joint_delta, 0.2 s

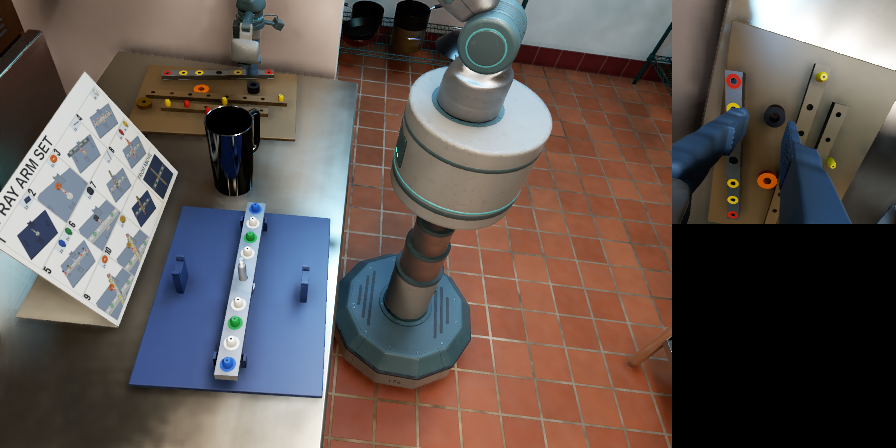R joints 15 48 95 1 37 -25, 597 -153 981, 0 2 -100, -15 99 2, 44. Torso joints 342. Base. Camera 266 1017 1777, 2 -65 -76, -98 -15 10

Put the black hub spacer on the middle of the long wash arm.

R498526495489479496500
